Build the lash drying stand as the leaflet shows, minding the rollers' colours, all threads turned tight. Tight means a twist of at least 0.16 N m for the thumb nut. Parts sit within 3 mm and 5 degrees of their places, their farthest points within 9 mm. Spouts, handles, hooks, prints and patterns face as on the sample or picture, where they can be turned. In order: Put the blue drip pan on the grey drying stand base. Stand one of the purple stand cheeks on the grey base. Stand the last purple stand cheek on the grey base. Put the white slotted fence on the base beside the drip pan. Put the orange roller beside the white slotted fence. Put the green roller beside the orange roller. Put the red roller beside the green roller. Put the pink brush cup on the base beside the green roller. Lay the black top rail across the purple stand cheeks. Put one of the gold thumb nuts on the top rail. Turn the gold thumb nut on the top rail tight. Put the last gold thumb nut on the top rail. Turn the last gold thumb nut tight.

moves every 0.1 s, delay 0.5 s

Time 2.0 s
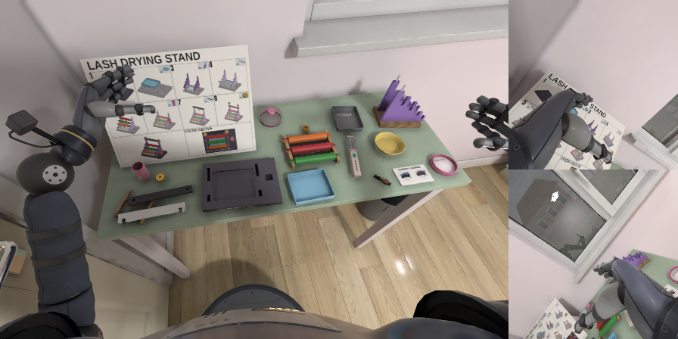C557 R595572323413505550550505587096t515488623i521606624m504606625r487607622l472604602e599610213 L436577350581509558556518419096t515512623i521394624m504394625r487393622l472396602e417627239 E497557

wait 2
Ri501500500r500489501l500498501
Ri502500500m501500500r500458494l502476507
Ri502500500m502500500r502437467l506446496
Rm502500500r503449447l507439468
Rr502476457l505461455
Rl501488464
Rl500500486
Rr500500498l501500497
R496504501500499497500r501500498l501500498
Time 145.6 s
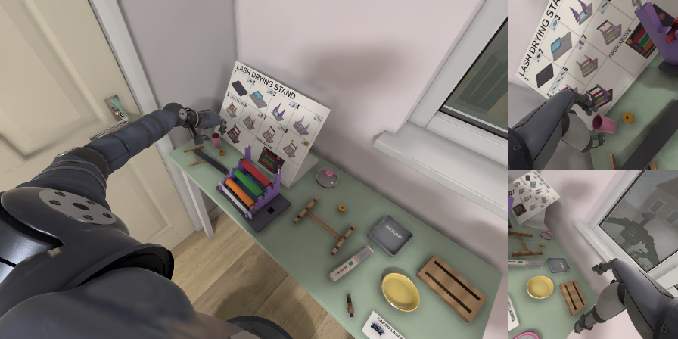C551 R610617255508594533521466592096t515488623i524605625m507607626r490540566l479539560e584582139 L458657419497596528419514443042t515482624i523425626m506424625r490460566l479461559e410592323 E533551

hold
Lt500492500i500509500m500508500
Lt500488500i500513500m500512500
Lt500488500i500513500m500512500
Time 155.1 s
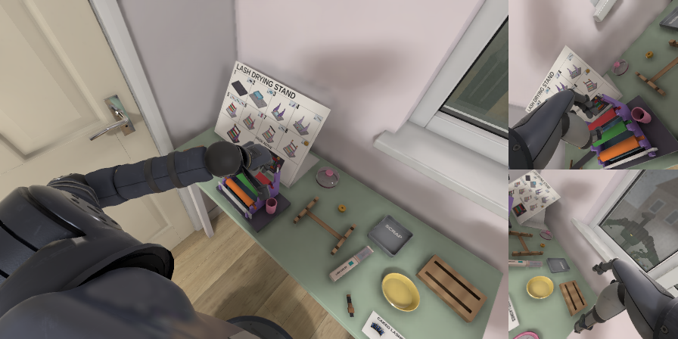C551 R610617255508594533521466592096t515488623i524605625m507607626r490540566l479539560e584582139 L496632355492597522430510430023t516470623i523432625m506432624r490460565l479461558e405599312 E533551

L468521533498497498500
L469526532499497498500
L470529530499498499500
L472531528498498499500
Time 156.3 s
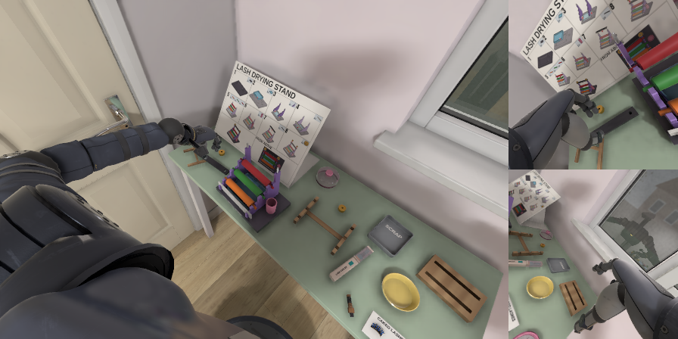C551 R610617255508594533521466592096t515488623i524605625m507607626r490540566l479539560e585582139 L455657396497599511439507421033t515477624i524429625m507429625r490460566l478461560e394583313 E533551

hold
L500505500
L501511499
L501516499
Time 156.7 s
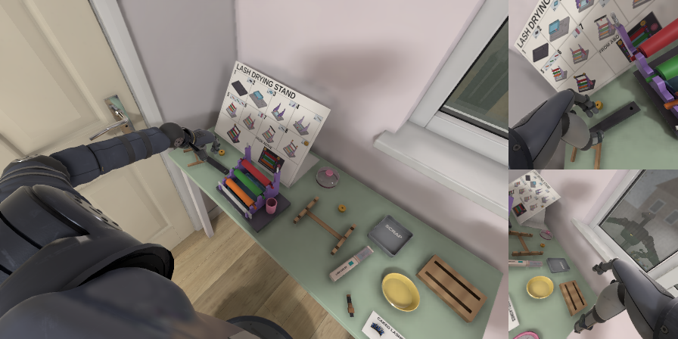C551 R610617255508594533521466592096t515488623i524605625m507607626r490540565l479539560e584582139 L454661398497599511439507421033t515477624i524429625m507429625r490460566l478461560e396587314 E533551

L501516500
L500512501
L500508500499501500500
hold
L500501500500500500500
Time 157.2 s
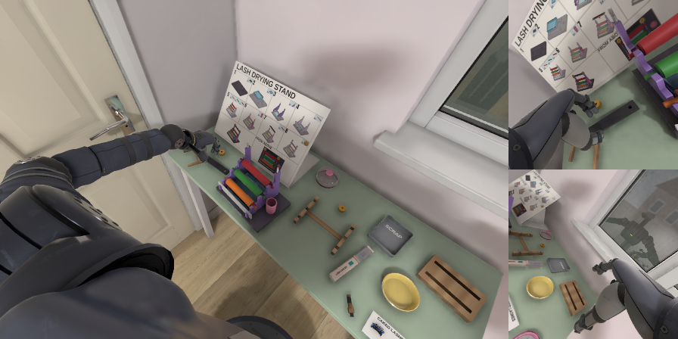C551 R610617255508594533521466592096t515488623i524605625m507607626r490540565l479539560e584582139 L454663397497599511439507421033t515477624i524429625m507429625r490460566l478461560e397588313 E533551

hold
hold
Lt500495500i500504500m500504500
Lt500488500i500511500m500511500
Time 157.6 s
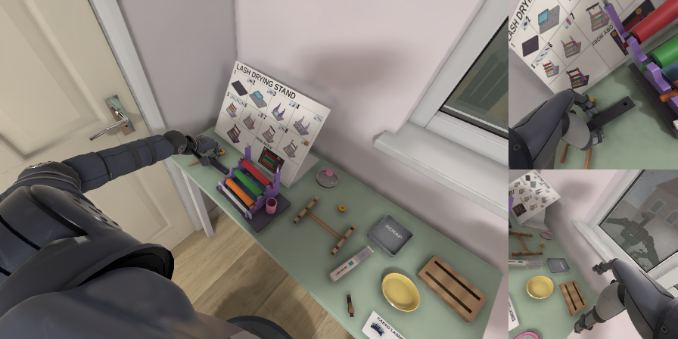C551 R610617255508594533521466592096t515488623i524605625m507607626r490540565l479539560e584582139 L454669397497599511439507421033t515477624i524429625m507429625r490460566l478461560e399591314 E533551

Lt500494499i500503499m499502499r500500499
Lt500498500i500503500m500502500r499500500
Lt501496499i500503499m500503499
Lt501489497i499508498m500508498r500500498l501499498
Lt502481494i499510497m499510497r501500497
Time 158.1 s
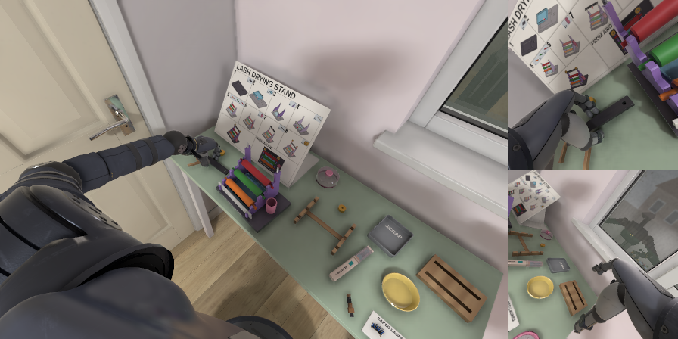C551 R610617255508594533521466592096t515488623i524605625m507607626r490540565l479539560e584582139 L455669397497599511439507421031t515476624i524430626m507430625r490460566l478461560e399591314 E533551

Lt502480493i498510497l501500497
Lt502481494r500500497l501500497
Lr500500497
Li499510497m500509496r500500497l500500498
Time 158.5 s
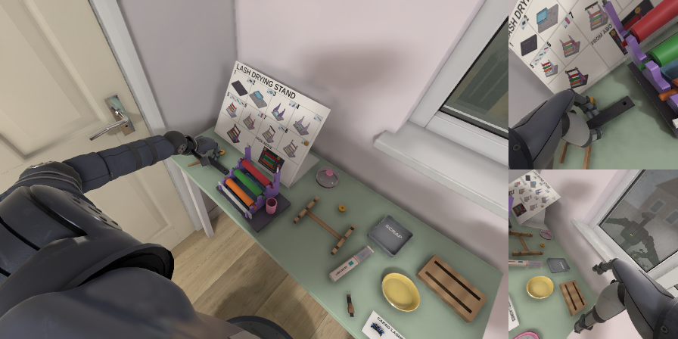C551 R610617255508594533521466592096t515488623i524605625m507607626r490540565l479539560e584582139 L454669397497599511439507421020t515471624i524436625m507435625r490460566l478461560e399591314 E533551

Lr500500497l500500498
hold
L500498500t501482494r500499497l500499498
L500493500
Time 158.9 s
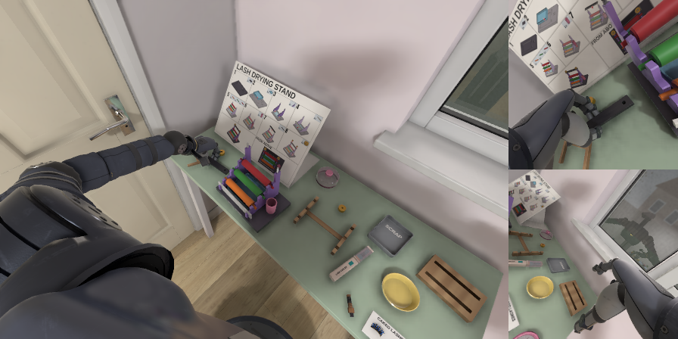C551 R610617255508594533521466592096t515488623i524605625m507607626r490540566l479539560e584582139 L454669397497599511439507421017t515469624i523437625m506437625r490460563l479461556e399591314 E533551

L500487499
L500476499m499508497r499499499l500499499
L500467499
L501457499
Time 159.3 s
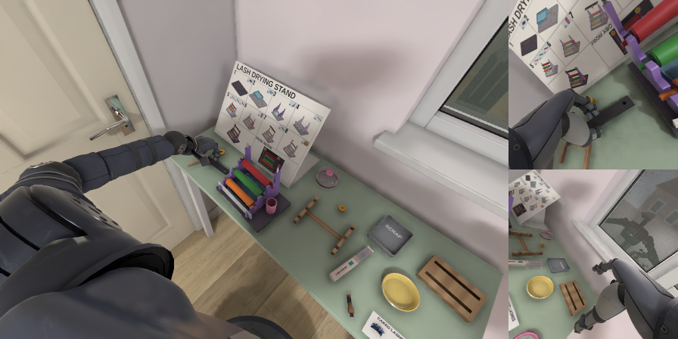C551 R610617255508594533521466592096t515488623i524605625m507607626r490540565l479539560e584582139 L454669397497599511439507421017t515469624i524437625m507437625r491460559l479460554e399591314 E533551

L504452498r500499499l500499499
L512452494499501499500
L521457488499503499500
L530465484499504499500
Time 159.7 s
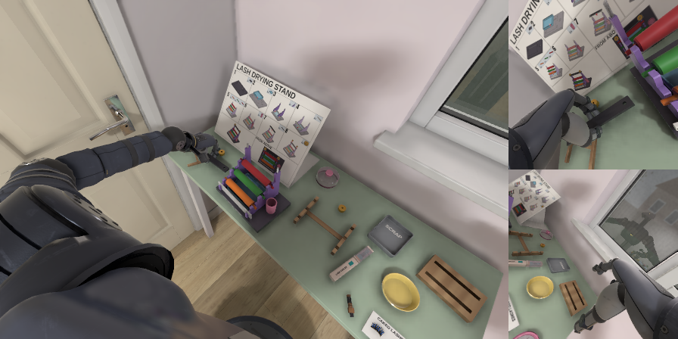C551 R610617255508594533521466592096t515488623i524605625m507607626r490540566l479539560e584582139 L455664397497599511439507421017t515469624i524437625m506437625r490459557l479459552e397588314 E533551

L538473481498504498500
L542480479498505498500
L543485478498505498500
L544487477498505498500
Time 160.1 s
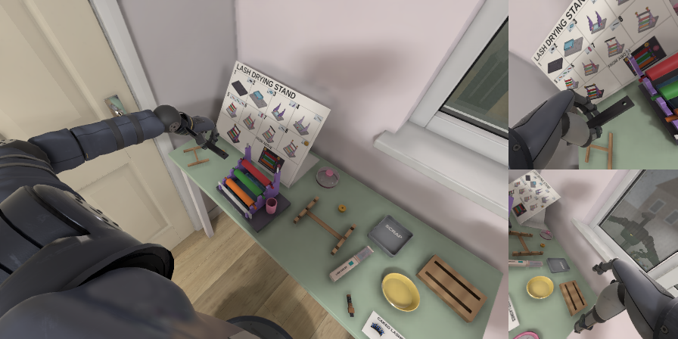C551 R610617255508594533521466592096t515488623i524605625m507607626r490540566l479539560e585582139 L457644396498599511438507421017t515469624i524437625m506437625r490458556l478458551e391577315 E533551

L544486477499505498500
L543486477499506499500
L542489478498505499500
L533498483498504498500
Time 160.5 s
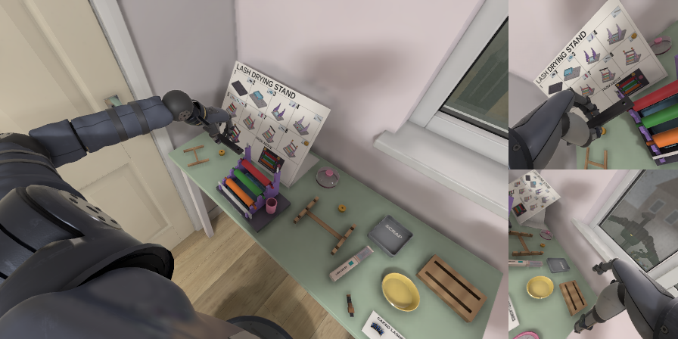C551 R610617255508594533521466592096t515488623i524605625m507607626r490540566l479539560e585582139 L470632389500600509434507425017t515469624i524437625m506437625r490458556l478458551e393577317 E533551

L522509488499503499500
L510514494
L502513499
L500508500500500499500
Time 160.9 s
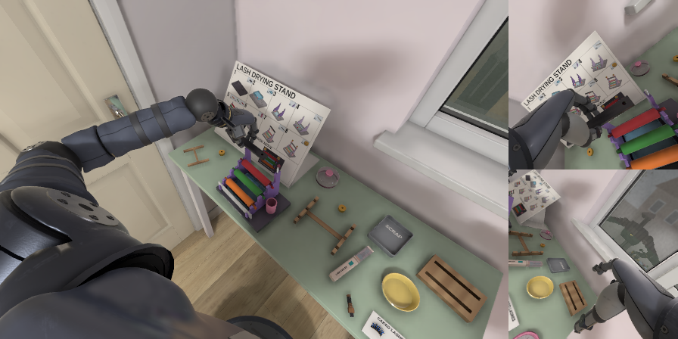C551 R610617255508594533521466592096t515488623i524605625m507607626r490540565l479539560e584582139 L492625378503600507428507431017t515469624i524437625m506437625r490458556l478458551e402585321 E533551

hold
hold
hold
hold
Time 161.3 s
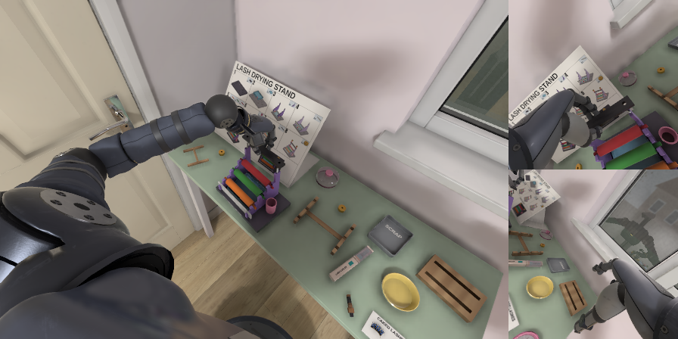C551 R610617255508594533521466592096t515488623i524605625m507607626r490540565l479539560e584582139 L502627372504600505425506434017t515469624i524437625m506437625r490458556l478458551e409591322 E533551

L499500501501499501500
L498501501503499502500
L499501501504499503500
L499502501504499504500
L499503501
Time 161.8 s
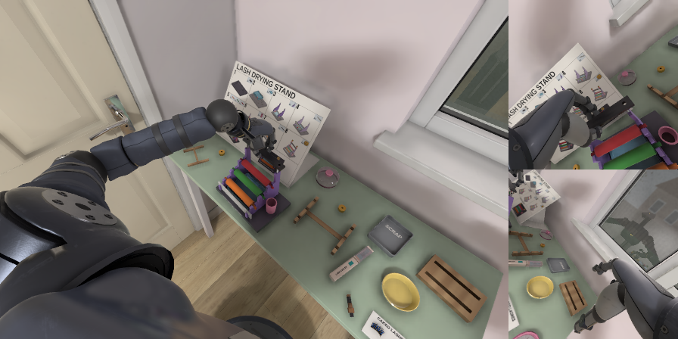C551 R610617255508594533521466592096t515488623i524605625m507607626r490540565l479539560e584582139 L503629372505600505425507434017t515469624i524437625m506437625r490458556l478458551e409592322 E533551

L499504500
L500504500
L501503499
L502502498
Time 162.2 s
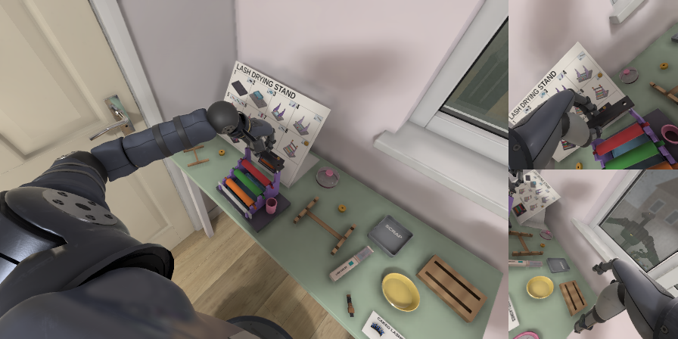C551 R610617255508594533521466592096t515488623i524605625m507607626r490540565l479539560e585582139 L502630373502600508426507433017t515469624i524437625m506437625r490458556l478458551e409593322 E533551

L503501497
L502502498499500499500
L500503499497500497500
L499503500497500497500
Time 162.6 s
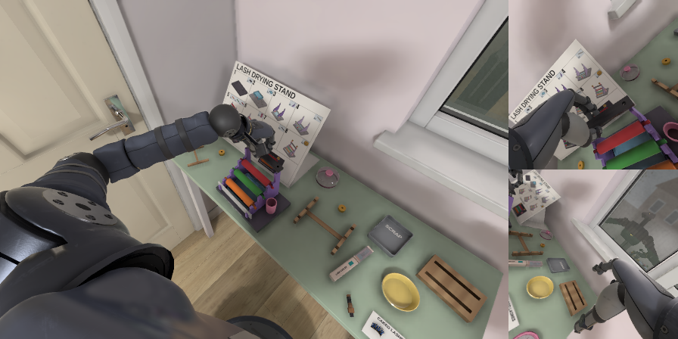C551 R610617255508594533521466592096t515488623i524605625m507607626r490540566l479539560e584582139 L502631373500599510426507433017t515469624i524437625m506437625r490458556l478458551e410593321 E533551

L499502501498500498500
hold
hold
hold
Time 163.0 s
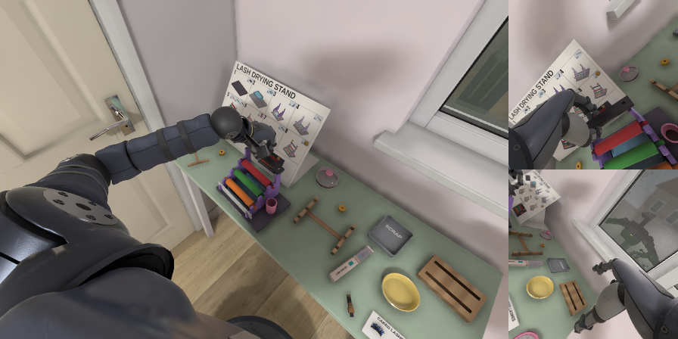C551 R610617255508594533521466592096t515488623i524605625m507607626r490540565l479539560e584582139 L503632372501600510426507433017t514469624i524437625m506437625r490458556l478458551e410594321 E533551

L500502499500500501500
L500504499m500509496r500499500
L500506499
L500507500
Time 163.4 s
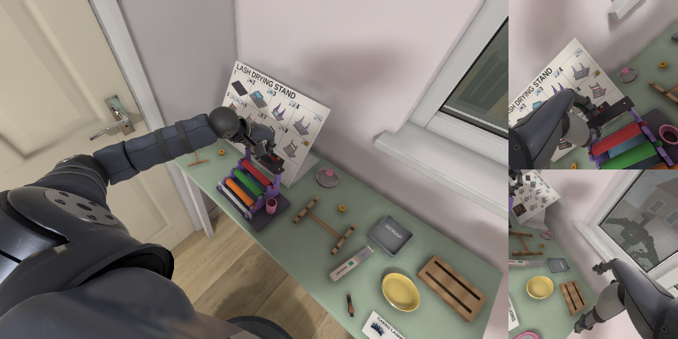C551 R610617255508594533521466592096t515488623i524605625m507607626r490540566l479539560e585582139 L503633372504600506426507433017t514469624i524437625m506437625r490458556l478458551e409594321 E533551

L500506500
L500503500
L500501500
hold
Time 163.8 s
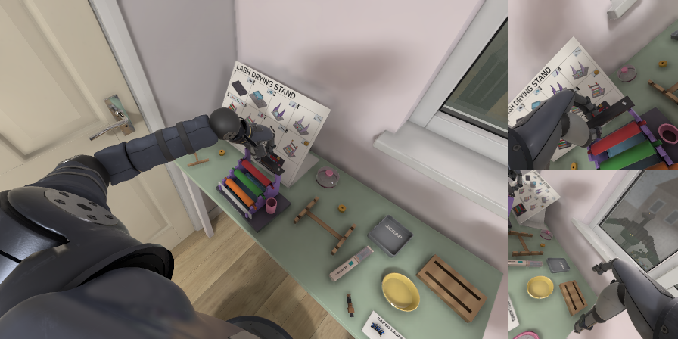C551 R610617255508594533521466592096t515488623i524605625m507607626r490540565l479539560e584582139 L502635372503600506426507433017t515469624i524437625m506437625r490457556l478458551e409594320 E533551

hold
Lt501486496i499507498m500507497
Lt500495499i500502499m500502499
Lt500501500i500499500m500499500
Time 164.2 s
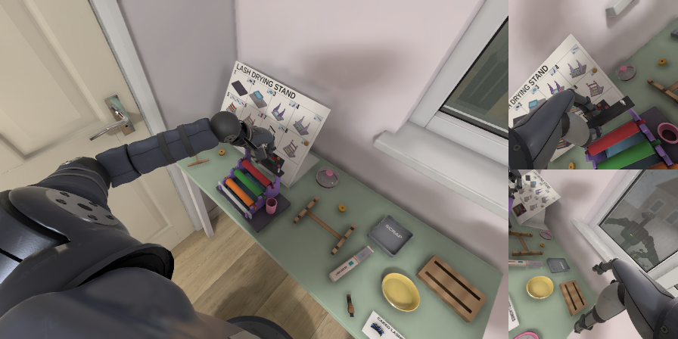C551 R610617255508594533521466592096t515488623i524605625m507607626r490540566l479539560e584582139 L503637372503600506426507433017t515469624i524437625m506437625r490457556l478458551e410595320 E533551

Lt500502500i500498500m500498500
Lt500503500i500497500m500497500
Lt500504500i500496500m500496500
Lt500506500i500494500m500494500r500502503l501502502
Lr500502506l500501503
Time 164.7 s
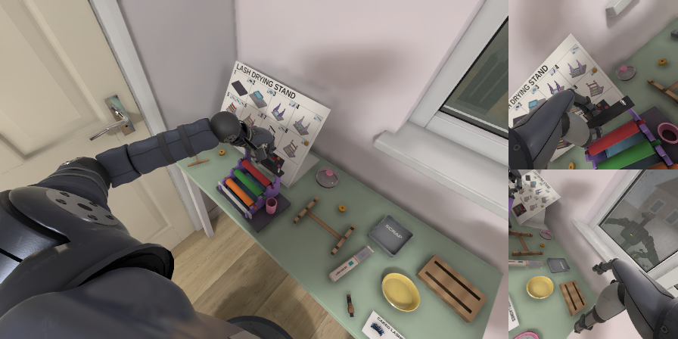C551 R610617255508594533521466592096t515488623i524605625m507607626r490540566l479539560e584582139 L503637372503600506426507433018t515470624i524437625m507436625r490457556l478458551e410595320 E533551

Lr500500505l501502506
Lr500501503l500501503
Lr500500502l501502503
Lt501500500r500500502l500501503
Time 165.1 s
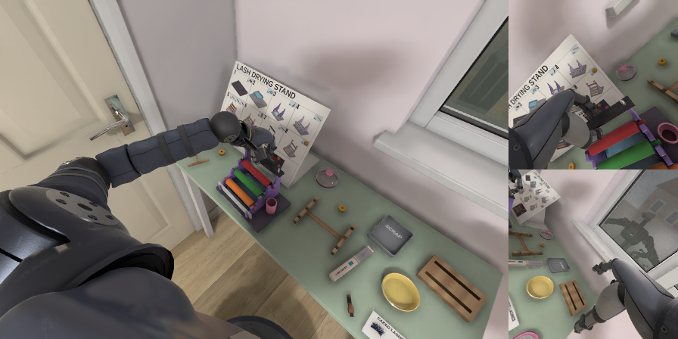C551 R610617255508594533521466592096t515488623i524605625m507607626r490540566l479539560e584582139 L503637372503600506426507433026t514474624i524433625m507432625r490457556l478458551e410595320 E533551

L500499500r500500502
L499491500r500500502
L497482502499499500500r500500502l500500501
L489477510499494500500r500500502
L480475520499490500500r500501501
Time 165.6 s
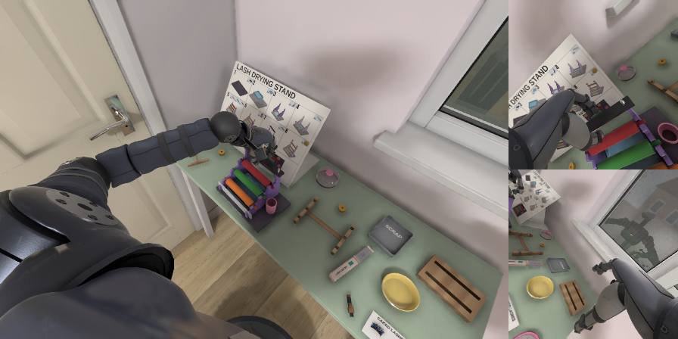C551 R610617255508594533521466592096t515488623i524605625m507607626r490540565l479539560e584582139 L503637372503600506426507433034t514478624i524429625m507429625r490459562l479461557e410595320 E533551

L472478528498487501500
L467485532498485501500
L465491534498484500500
L464497534498483500500
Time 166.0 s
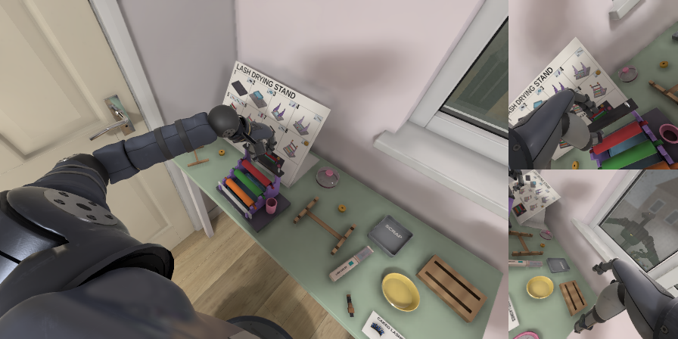C551 R610617255508594533521466592096t515488623i524605625m507607626r490540565l479539560e584582139 L501632373503600506428506431034t515478624i524429625m507429625r490459565l478461559e409594321 E533551

L466509532498484501500
L469521529499486501500
L475532524499488500500
L479539520499490500500
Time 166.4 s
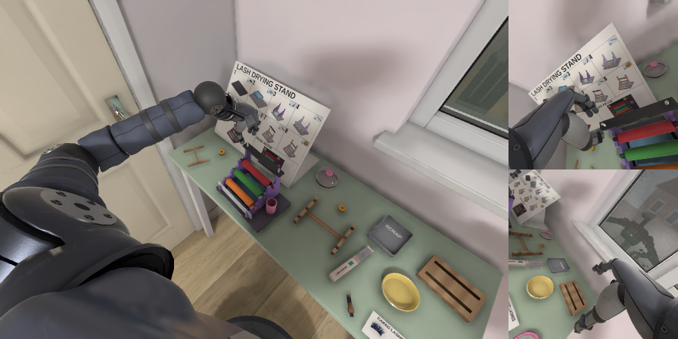C551 R610617255508594533521466592096t515488623i524605625m507607626r490540565l479539560e584582139 L489623385501600504443504418034t515478624i524429625m507429625r490460566l478461559e406588322 E533551

L482543517500491501500e507512497
L484544515500492501500
L486544513500494500500
L488543511500495500500
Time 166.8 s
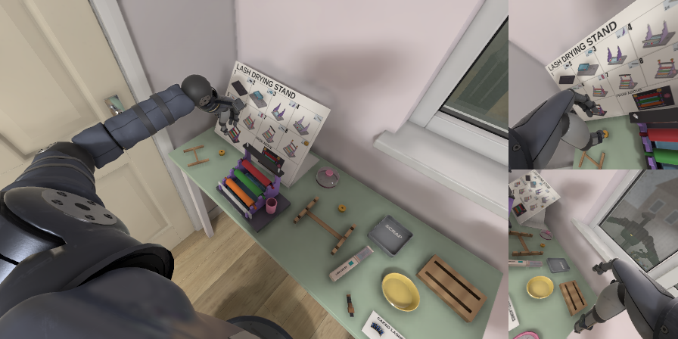C551 R610617255508594533521466592096t515488623i524605625m507607626r490540565l479539560e584582139 L474629399501600501464501407034t515478624i524429625m507429625r490460566l478461559e405587322 E533551

L493533507500496501500
L497522503
L499510501
hold
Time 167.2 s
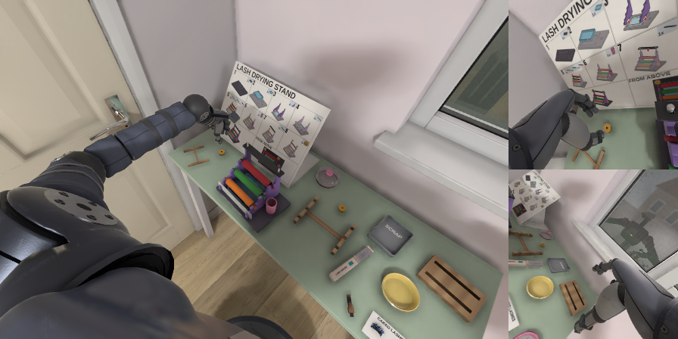C551 R610617255508594533521466592096t515488623i524605625m507607626r490540565l479539560e584582139 L466648406500600499476500403034t515478624i524429625m507429625r490460566l478461559e408592321 E533551

hold
L500500500
hold
hold
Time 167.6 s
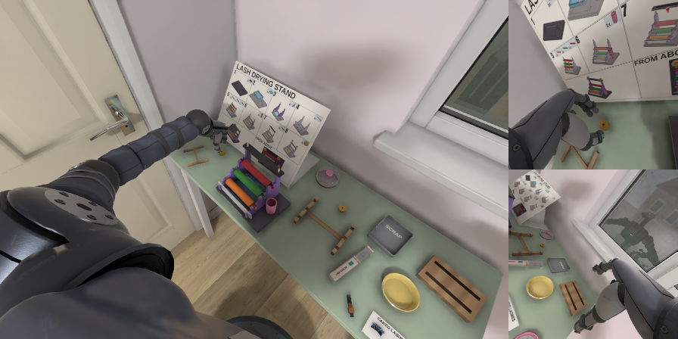C551 R610617255508594533521466592096t515488623i524605625m507607626r490540566l479539560e584582139 L463661409500600499480499402034t515478624i524429625m507429625r490460566l478461559e413598320 E533551

hold
L500506500
L500512500501500499500
L501516500
L500516500
L500513500
L500508500
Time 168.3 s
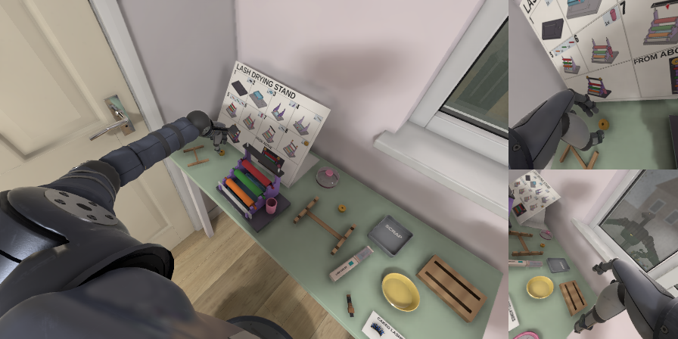C551 R610617255508594533521466592096t515488623i524605625m507607626r490540566l479539560e584582139 L464661409500600499480499402034t515478624i524429625m507429625r490460566l478461559e413598320 E533551

hold
L500501500
hold
hold
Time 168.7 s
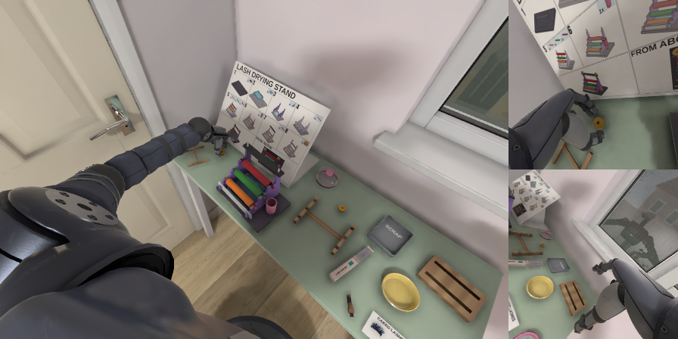C551 R610617255508594533521466592096t515488623i524605625m507607626r490540565l479539560e584582139 L464667409500600500480500402034t515478624i524429625m507429625r490460566l478461559e416600319 E533551

Lt500496500i500503500m499504500
Lt500489500i500511500m499512500
Lt500489500i500511500m500512500
Lt500498500i499501500m500501500
Lt500494498i499500499m500501498r500500498l501499499
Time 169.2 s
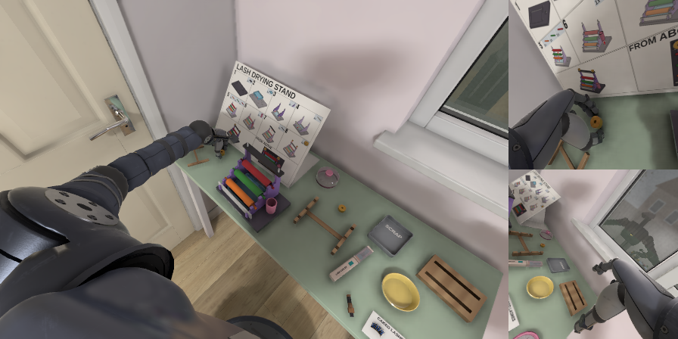C551 R610617255508594533521466592096t515488623i524605625m507607626r490540565l479539560e584582139 L464670409500600500480500402034t515478624i524429625m507429625r490460566l478461559e417601319 E533551

Lt501489496i499502498m500503497r500500497l501499497
Lt501490497i499504499
Li499506499m500506498r500500497l501500497
Lt500492498r500500497
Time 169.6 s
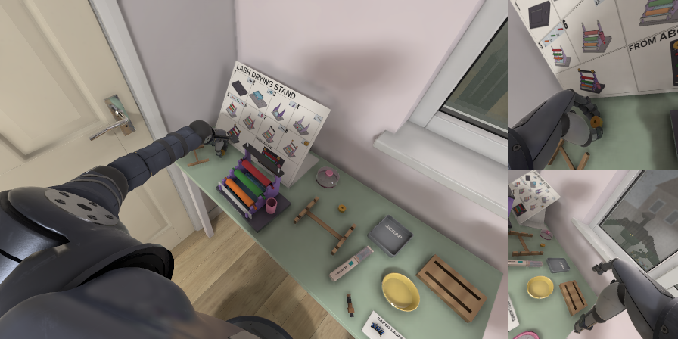C551 R610617255508594533521466592096t515488623i524605625m507607626r490540566l479539560e584582139 L464670409500600500480500402018t515471625i524437626m506437626r490460566l478461559e417601319 E533551

Ll500500498
Li500505499m500505499r500500497l500500498
L500499500
L500494500r500499497l500499498
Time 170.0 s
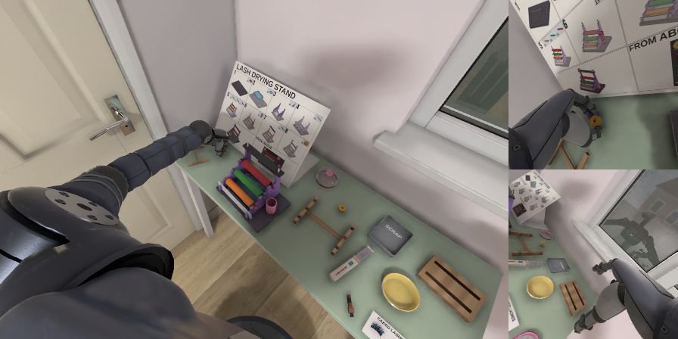C551 R610617255508594533521466592096t515488623i524605625m507607626r490540566l479539560e584582139 L464670409500600500480500402018t516469623i523435625m506436625r490460563l479460557e417601319 E533551

L500487499
L503477497500499500500
L507468494500498500500r499499499l500499499
L514463488500497500500
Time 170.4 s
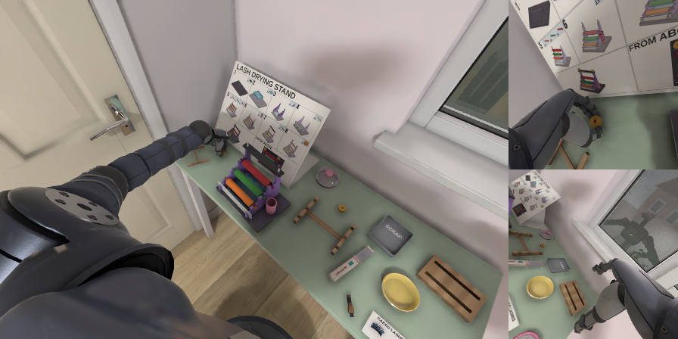C551 R610617255508594533521466592096t515488623i524605625m507607626r490540566l479539560e584582139 L464670409500600500480500402018t515469624i524437625m506436625r491460559l479460554e417601319 E533551

L521462482500495500500
L525462479499494500500m499505498r500499499l500499499e498495503
L526462478499494500500
L526462478500494500500
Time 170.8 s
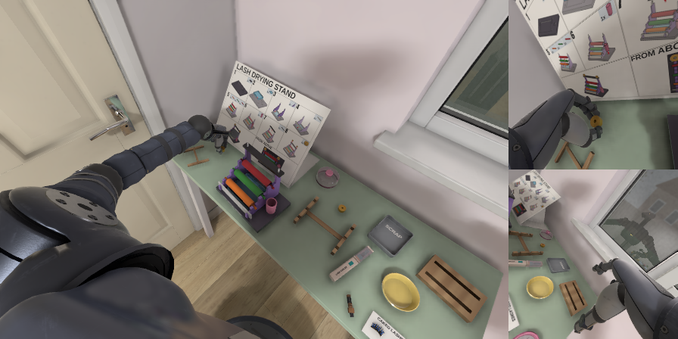C551 R610617255508594533521466592096t515488623i524605625m507607626r490540565l479539560e585582139 L465662408501600500481500402018t515469624i524437625m507436625r491459557l479459552e414600319 E533551

L526463478500494500500
L526463479499494500500
L526466479499494500500
L521479482500495501500
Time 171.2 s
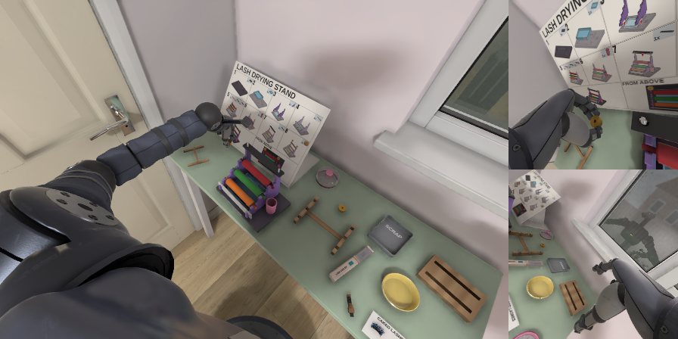C551 R610617255508594533521466592096t515488623i524605625m507607626r490540566l479539560e584582139 L474645400501600500489500401017t515469624i524437625m506437625r490458556l478458551e412597320 E533551

L516495487499497501500
L508506494499498500500
L502511498
hold
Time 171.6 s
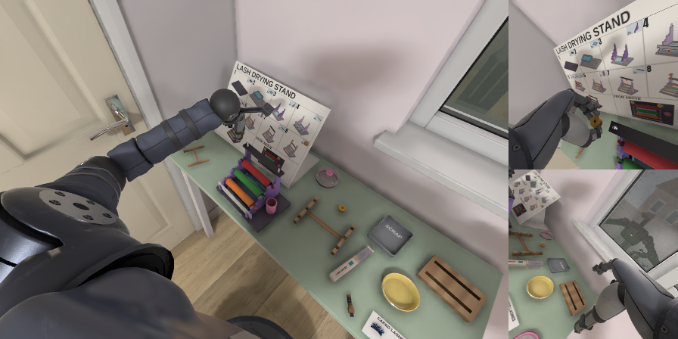C551 R610617255508594533521466592096t515488623i524605625m507607626r490540566l479539560e585582139 L485629391501600501498501400017t515469624i524437625m506437625r490458556l478458551e416597323 E533551

L500502500
L500500500
hold
hold
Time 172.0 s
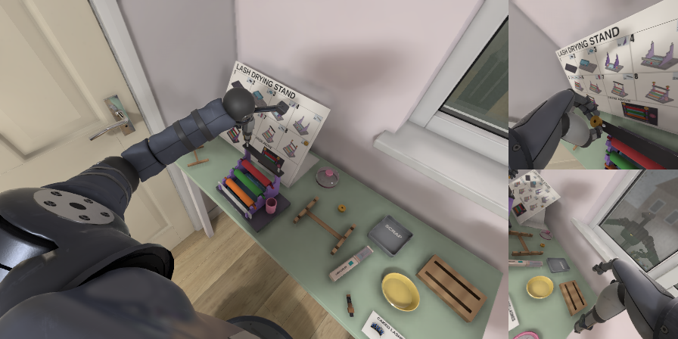C551 R610617255508594533521466592096t515488623i524605625m507607626r490540565l479539560e584582139 L491628386500600500503500400017t515469624i524437625m506437625r490458556l478458551e422599324 E533551

hold
L500500500
L500502499501500499500
L500503499
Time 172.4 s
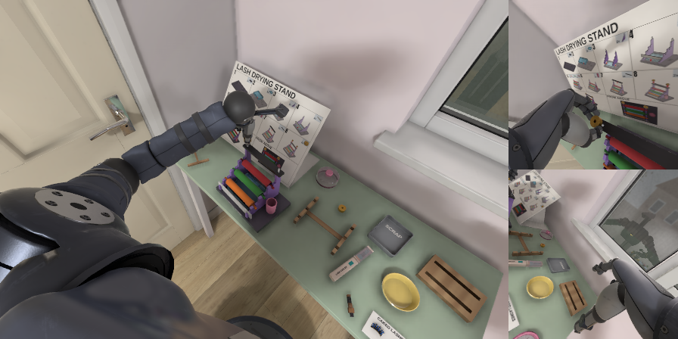C551 R610617255508594533521466592096t515488623i524605625m507607626r490540566l479539560e584582139 L491629386500600500503500400017t515469624i524437625m506437625r490458556l478458551e422600324 E533551

L500504499
L500505500
L500505500
L500504500
L500503500
hold
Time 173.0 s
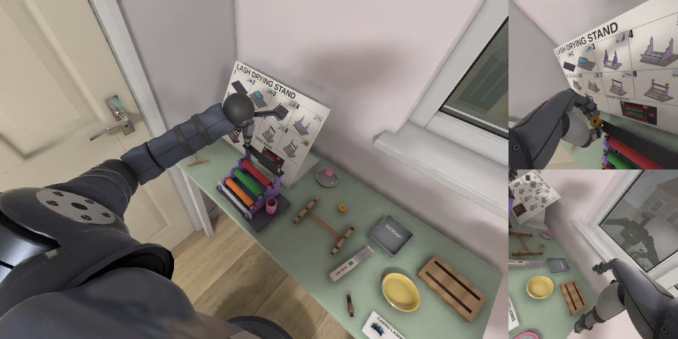C551 R610617255508594533521466592096t515488623i524605625m507607626r490540566l479539560e584582139 L491630386501600501503501400017t515469624i524437625m506437625r490458556l478458551e421600323 E533551

L500500500
hold
hold
L499500500500506500500
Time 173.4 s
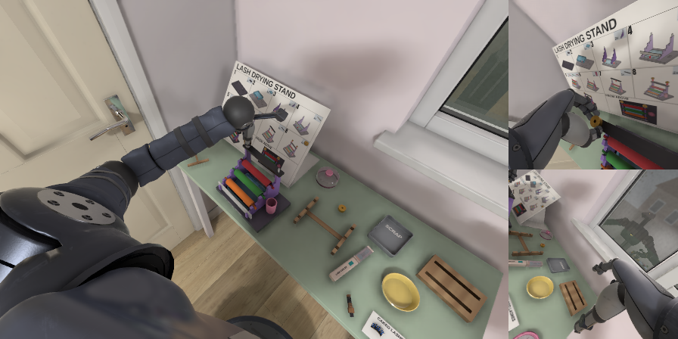C551 R610617255508594533521466592096t515488623i524605625m507607626r490540566l479539560e584582139 L491632386501600501503501400017t515469624i524437625m506437625r490458556l478458551e421601322 E533551

L498500500500514500500
L499500500500523500500
L499500500500533500500e473480500
L499500500500541500500
L499500500500546500500
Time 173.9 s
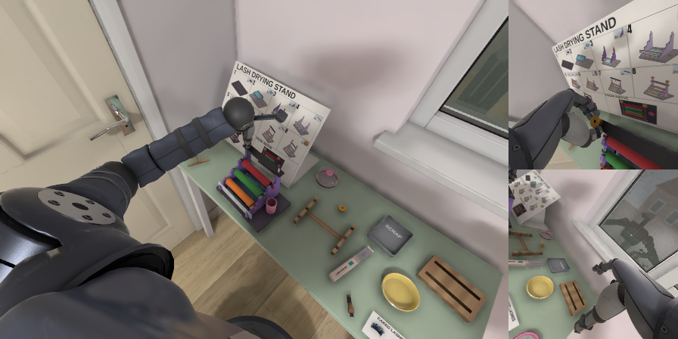C551 R610617255508594533521466592096t515488623i524605625m507607626r490540565l479539560e584582139 L491632386501600501503501400017t515469624i524437625m506437625r490458556l478458551e421601322 E533551

L500500500500545499500e483471507
L499500500501542499500e490470511
L499500501501541500500
L499500501500540500500
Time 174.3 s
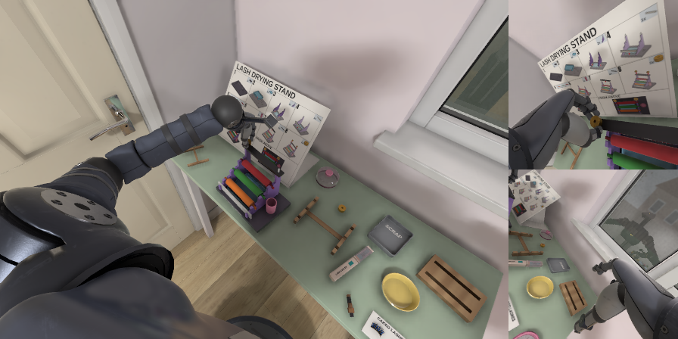C551 R610617255508594533521466592096t515488623i524605625m507607626r490540566l479539560e584582139 L491632386501600501469501405017t515469624i524437625m506437625r490458556l478458551e413596322 E533551

L500500500500541500500
L500500501501545500500
L500500500501548500500
L501500500501549500500
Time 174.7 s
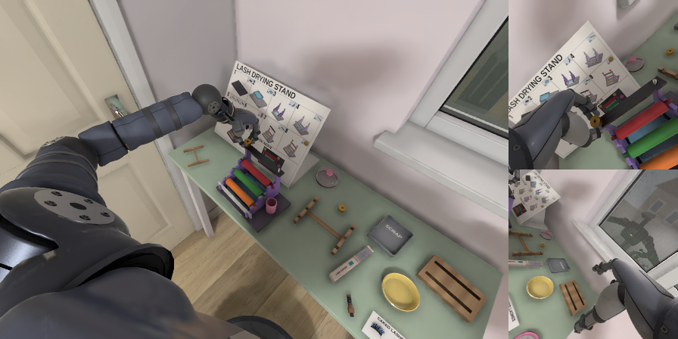C551 R610617255508594533521466592096t515488623i524605625m507607626r490540566l479539560e585582139 L491632385501600501417501444017t515469624i524437625m506437625r490458556l478458551e406584325 E533551

L501500500501548501500
L500499500501543501500
L500499500501534501500
L500499500500519501500
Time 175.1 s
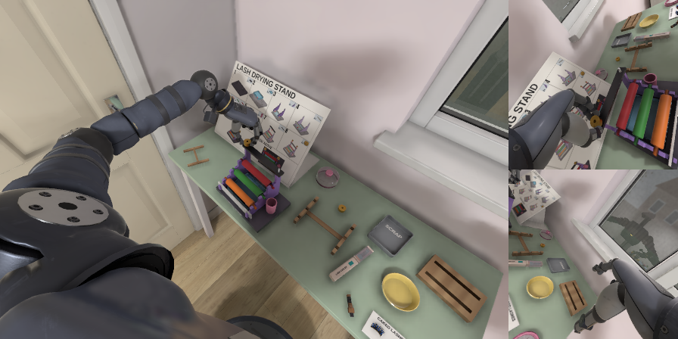C551 R610617255508594533521466592096t515488623i524605625m507607626r490540565l479539560e584582139 L490632386501600501400501504017t515469624i524437625m506437625r490458556l478458551e415585330 E533551

hold
hold
hold
hold
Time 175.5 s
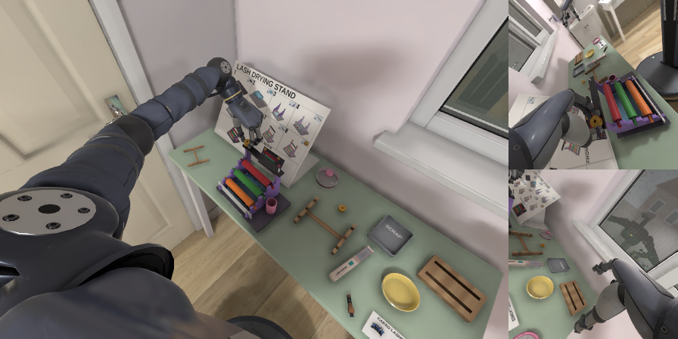C551 R610617255508594533521466592096t515488623i524605625m507607626r490540565l479539560e584582139 L490632386502600501427501568017t516469624i524437625m506437625r490458556l478458551e434583339 E533551

L500500500500498500500t499494499i499503499m500502499r500499500
L499499500500494500500t500499500i500501500m500501500r500499500
L499497500500484500500t500501500i500499500m500499500r500501500e479501494
L499497500500472499500t501502500i500497500m500498500r500501500
